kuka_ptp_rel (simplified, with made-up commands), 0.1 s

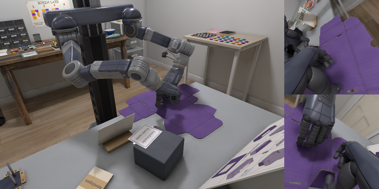R joints 10 75 -58 43 86 -72 -50, 637 -5 39, 2 6 -100, 28 96 7, 26, tips 17 19 106, 16 77 107, 6 44 74, -10 40 66, -21 39 60. L joints 34 70 -72 74 91 -73 -44, 544 88 17, 1 -1 -100, -22 98 -1, 52, tips 16 -15 124, 22 -83 126, 4 -80 125, -12 -81 122, -28 -82 110. Torso joints 446. Base. Camera 1103 -468 473, -71 50 -50, 60 80 -5

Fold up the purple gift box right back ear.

R: PTP_REL {A1 -0.78, A2 -0.60, A3 -0.03, A4 -0.70, A5 -0.30, A6 0.86, A7 -0.34}
R: GRIP(27.4)
R: SET_thumb({thumb_x -0.8, thumb_y -1.1, thumb_z 0.0})
L: GRIP(37.1)
L: SET_index({index_x -0.4, index_y 1.3, index_z -0.4})
